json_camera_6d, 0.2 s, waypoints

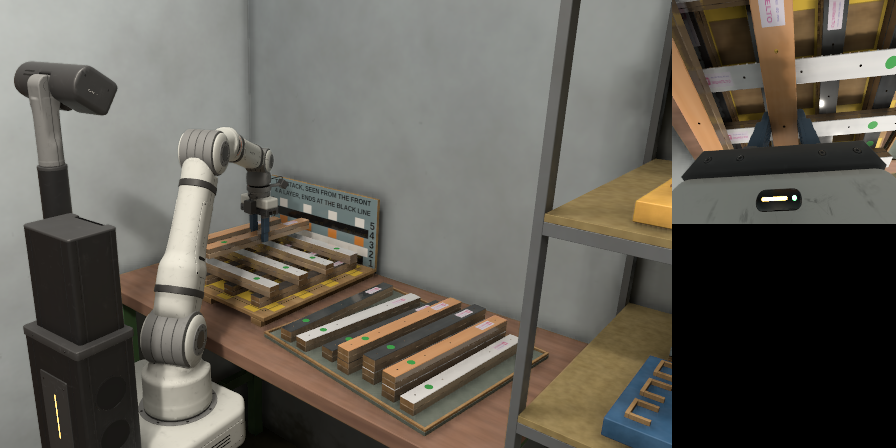R -222 35 1769, -2 96 29, 75 21 -63, 34. Base. Camera 694, 2 -95 -30
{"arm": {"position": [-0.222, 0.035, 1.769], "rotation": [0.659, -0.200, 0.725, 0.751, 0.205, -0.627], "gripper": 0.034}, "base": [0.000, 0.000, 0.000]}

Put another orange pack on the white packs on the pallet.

{"arm": {"position": [-0.236, 0.040, 1.786], "rotation": [0.655, -0.210, 0.726, 0.755, 0.206, -0.622], "gripper": 0.000}, "base": [0.000, 0.000, 0.000]}
